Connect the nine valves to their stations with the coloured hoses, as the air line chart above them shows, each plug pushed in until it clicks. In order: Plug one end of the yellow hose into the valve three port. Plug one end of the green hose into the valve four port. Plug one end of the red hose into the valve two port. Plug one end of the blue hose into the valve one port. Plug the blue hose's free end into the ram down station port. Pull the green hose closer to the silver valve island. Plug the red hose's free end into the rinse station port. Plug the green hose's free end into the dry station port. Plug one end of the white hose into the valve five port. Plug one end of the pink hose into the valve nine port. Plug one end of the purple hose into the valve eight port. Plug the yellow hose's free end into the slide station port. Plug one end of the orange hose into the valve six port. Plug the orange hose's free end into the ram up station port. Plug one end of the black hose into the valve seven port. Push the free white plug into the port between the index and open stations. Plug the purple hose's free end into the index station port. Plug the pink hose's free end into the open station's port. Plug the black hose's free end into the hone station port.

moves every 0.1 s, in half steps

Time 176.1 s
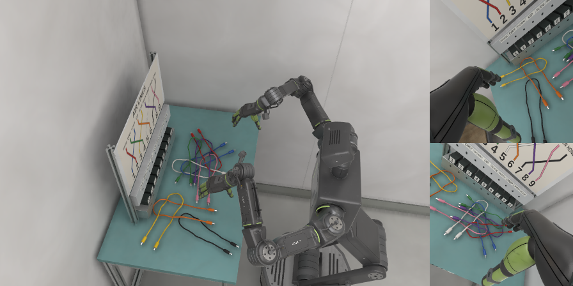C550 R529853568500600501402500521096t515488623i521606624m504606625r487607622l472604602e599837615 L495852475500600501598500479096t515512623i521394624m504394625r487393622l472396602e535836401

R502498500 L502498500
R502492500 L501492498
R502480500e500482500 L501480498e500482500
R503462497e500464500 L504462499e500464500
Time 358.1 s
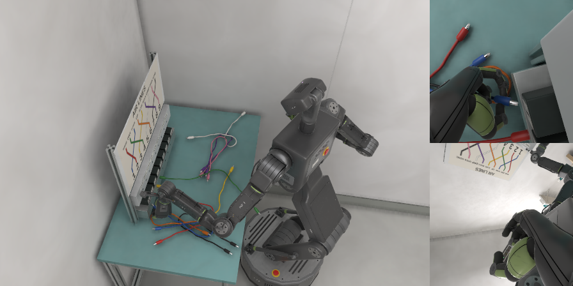C550 R593859606480402502415516449017t517524607i517569608m506544574r490540566l479539559e680892566 L421929505471573561501436577000t514464605i527445608m507454562r490456556l478458550e502892460

L493498504
L494498502
Lt505488494i494512493m500501501
L497498503t506485492i494514492
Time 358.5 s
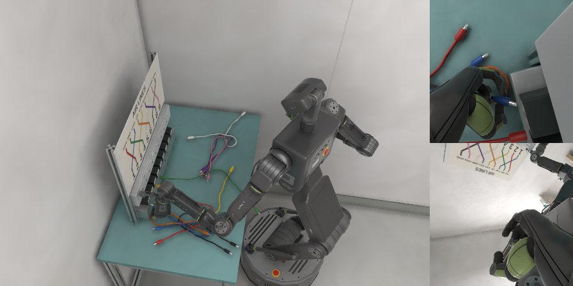C550 R593859606480402502415516449017t517524607i517569608m506544574r490540566l479539559e680892566 L420929505471573562501436577000t512464605i523443609m507455562r490456556l478458550e501892461

Lt507483490i497518488
Lt508480488i502523484
Lt508478486i504525481
Lt509476484i506526479
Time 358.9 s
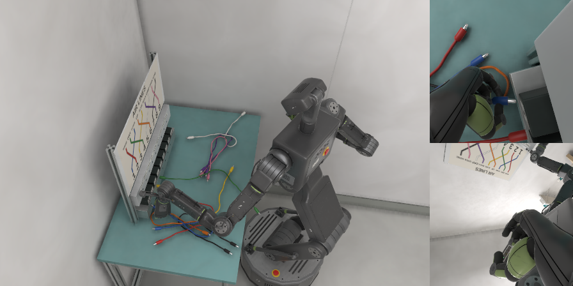C550 R593859606480402502415516449017t517524607i517569608m506544574r490540566l479539559e680892566 L420929506471573562502436577000t512464605i519443609m507455563r490456556l478458550e501892461

hold
L503500500
L507498499
L512498498t509477485i506525481
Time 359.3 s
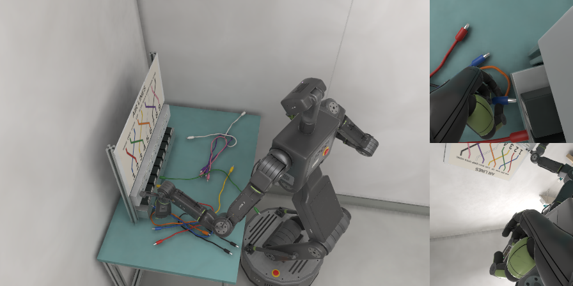C550 R593859606480402502415516449017t517524607i517569608m506544574r490540566l479539559e680892566 L421929505471573561501436577000t512464605i518443609m507455563r490456556l478458550e501892460

L513498500t508481489i505522485m500499499r500500499l500499500
Lt507485492i504518488m500499498r500499498l500499499
Lt507488495i503515492r500500499
Li503515491m500501500
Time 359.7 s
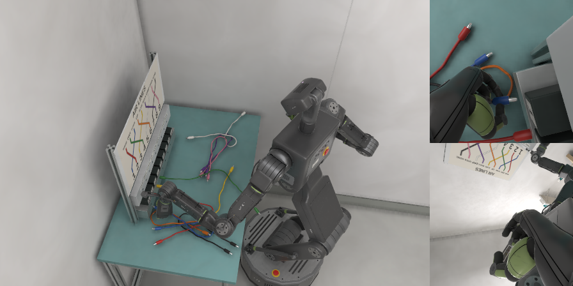C550 R593859606480402502415516449017t517524607i517569608m506544574r490540566l479539559e680892566 L422929505471573561501436577001t513465606i518443609m507454561r490456554l478457550e502893459

Lm500500501r500500501l501501501
hold
hold
hold
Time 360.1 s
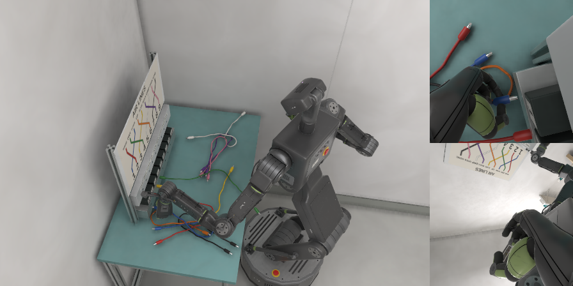C550 R593859606480402502415516449017t517524607i517569608m506544574r490540566l479539559e680892566 L422929505471573562501436577002t515466606i518443609m507454562r490456555l478458550e502893459

hold
L503490503
L504482505498502501500
L504480505
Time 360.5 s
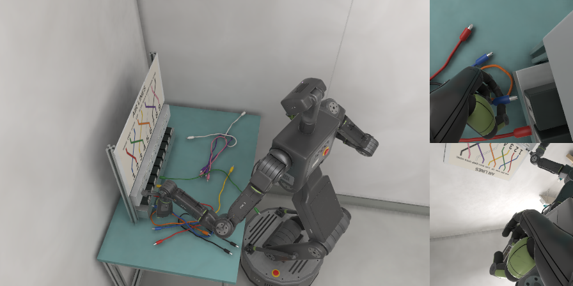C550 R593859606480402502415516449017t517524607i517569608m506544574r490540566l479539559e680892566 L423927505471574561502437577002t515466606i518443609m507454562r490456556l478458550e502892459

L504482505
L501488504499500498500
hold
hold
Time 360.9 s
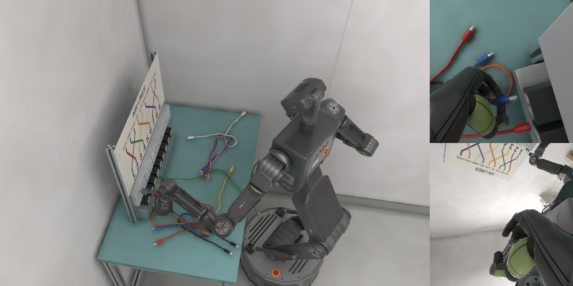C550 R593859606480402502415516449017t517524607i517569608m506544574r490540566l479539559e680892566 L423926506472574561502437578002t516466606i518443609m507454562r490456556l478458550e501892459

L501498502
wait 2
L498492504
L495488507
L492492506
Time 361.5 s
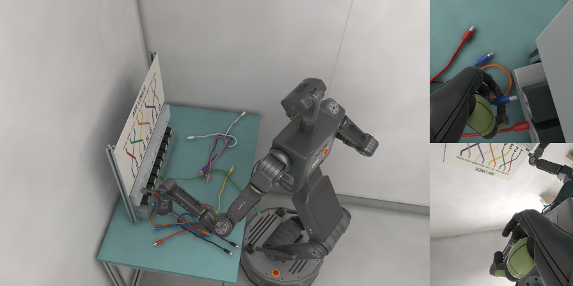C550 R593859606480402502415516449017t517524607i517569608m506544574r490540566l479539559e680892566 L423924506472574561502437578002t516466606i518443609m507454562r490456556l478458550e501891460

L490496503
L490498503
L491498502
Lt504485493i504516490m500501501r500501500
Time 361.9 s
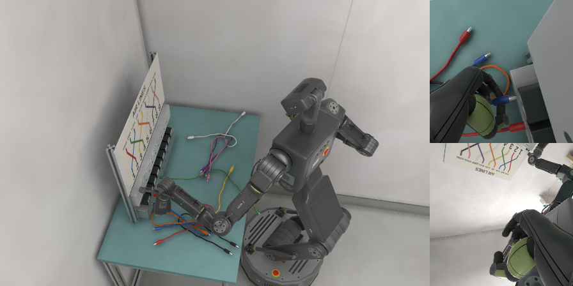C550 R593859606480402502415516449017t517524607i517569608m506544574r490540566l479539559e680892566 L421924506472574561502437578002t515466606i518443609m507454562r490456556l478458550e499891461

Lt505483491i504519488
Lt505480488i505521485
Lt505478487i505523483
L495498504t506476485i506524481
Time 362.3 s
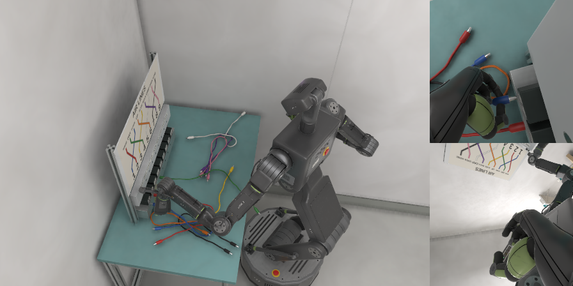C550 R593859606480402502415516449017t517524607i517569608m506544574r490540566l479539559e680892566 L421924506472574561502437578001t515465605i518443609m507455563r490457556l478458550e499891461

Lt507474483i507526478
hold
hold
hold
hold
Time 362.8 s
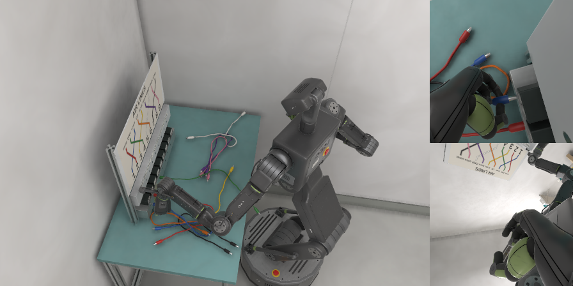C550 R593859606480402502415516449017t517524607i517569608m506544574r490540566l479539559e680892566 L421924507472574561502437578000t514464605i518443609m507455563r490457556l478458550e499891461

L501498502
L506498500
L508498501
L511498501t506478487i506524483m500499499
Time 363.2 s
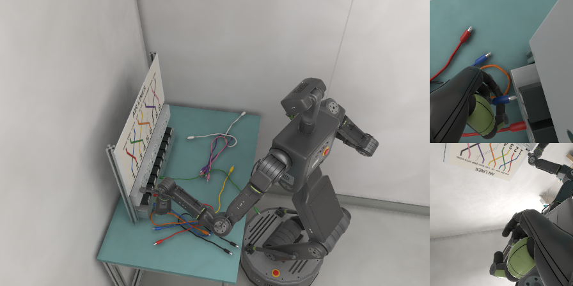C550 R593859606480402502415516449017t517524607i517569608m506544574r490540566l479539559e680892566 L422924507472574561502437578001t515465605i518443609m507455563r490457556l478458550e500891460

L508498501t505482490i505520486m500499498r500499498l500499499
Lt504486494i503516490
Lt504487495i503515491r500499499
Lt504487494m500500501l500500501
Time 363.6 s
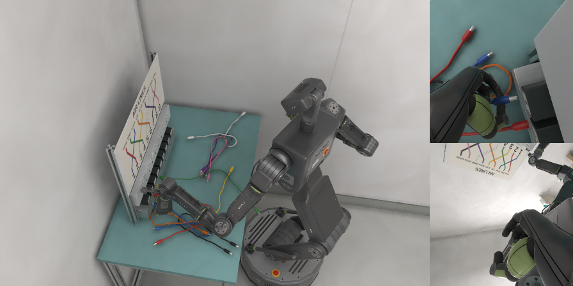C550 R593859606480402502415516449017t517524607i517569608m506544574r490540566l479539559e680892566 L423924506472574561502437578002t515466606i519443609m507454561r490456554l478457549e501891460

hold
hold
L500506503r500501501
L498512504
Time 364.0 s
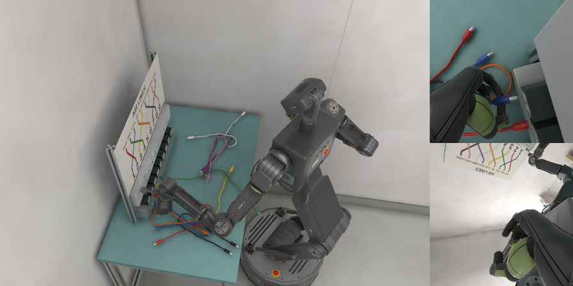C550 R593859606480402502415516449017t517524607i517569608m506544574r490540566l479539559e680892566 L423925506472574561502437578002t516466606i519443609m507454562r490456555l477458550e501892460

L494508505
L491502505
L491498502
L493498501
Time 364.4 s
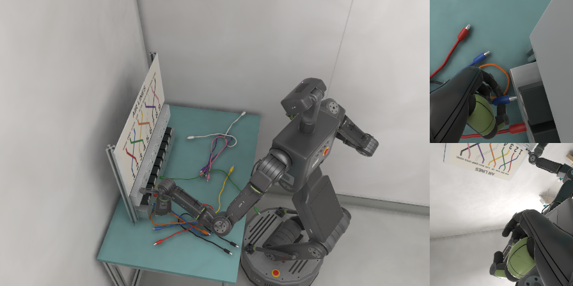C550 R593859606480402502415516449017t517524607i517569608m506544574r490540566l479539559e680892566 L421926507472574561502437578002t515466606i519443609m507454562r490457556l478458551e500892461

L494496502t504485493i502516490
Lt505482491i503518488m500501501
Lt506480489i504521485
Lt506478487i504523483
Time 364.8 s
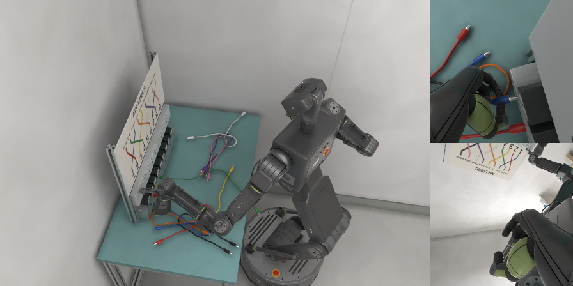C550 R593859606480402502415516449017t517524607i517569608m506544574r490540566l479539559e680892566 L421926507472574561502437578002t515465606i519443609m507455563r490457556l478458551e500892461

Lt506476485i505524481
Lt507474483i507526479
Li506526479
hold
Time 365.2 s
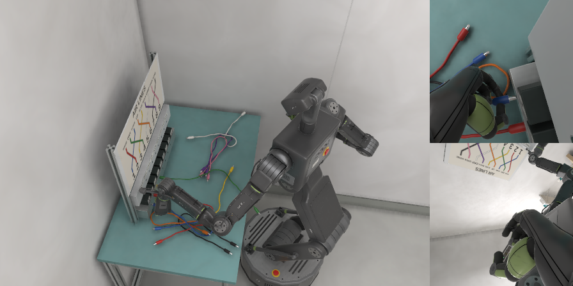C550 R593859606480402502415516449017t517524607i517569608m506544574r490540566l479539559e680892566 L421926507472574561502437578001t515465605i518443609m507455563r490457556l478458551e500892461

hold
hold
L503498500e502496490
L510498499500498503500
L516498497501496507500t506476485i506525480m500500499
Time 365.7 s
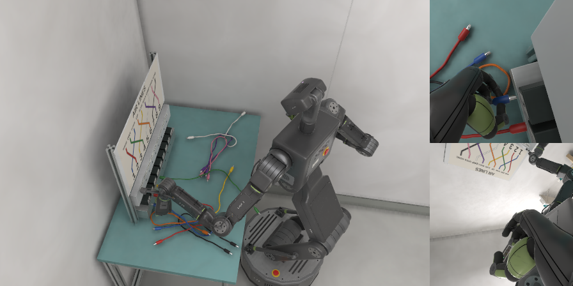C550 R593859606480402502415516449017t517524607i517569608m506544574r490540566l479539559e680892566 L422926507471574561502437578001t516465605i519443609m507455563r490457556l478458551e501892460

L517498499501492510500t505480488i505522484m500499498r499499499l501500499
L516498500501490510500t505484492i504518488l500500499
L514498501501492510500t504487494i503515491
L508498501
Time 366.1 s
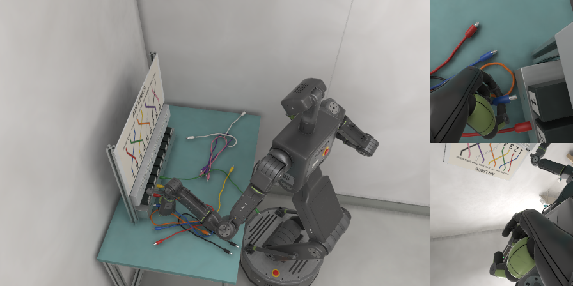C550 R593859606480402502415516449017t517524607i517569608m506544574r490540566l479539559e680892566 L425926506461571559502437577002t516465606i518443609m507454561r490456555l477458550e505894457

Lm500500501l501500501
hold
hold
hold
L497500503499502498500r500501501
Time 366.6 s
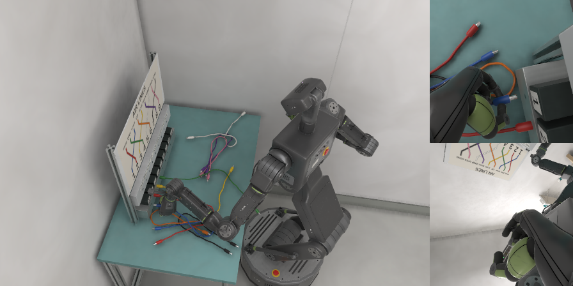C550 R593859606480402502415516449017t517524607i517569608m506544574r490540566l479539559e680892566 L425926506461571559502437577002t516466606i518443609m507454562r489456555l478458550e506894457

L494502505498504494500
L492502506498506491500
L492502506498506491500
L493502504498506491500
